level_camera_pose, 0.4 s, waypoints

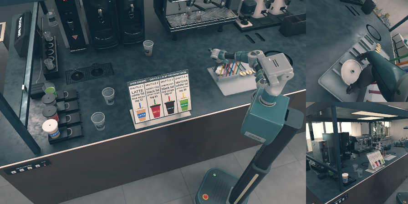R 562 1387 1527, 0 100 1, 89 0 45, 96, tips 15 -12 123, 24 106 124, 6 107 126, -10 40 66, -21 39 60. Base. Camera 1438, 0 77 64, 100 0 0
R640847632500600501589500545096t500500500i500500500m500500500r500500500l500500500 B500500500

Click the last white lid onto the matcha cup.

R640851632500600501589500545096r500500501
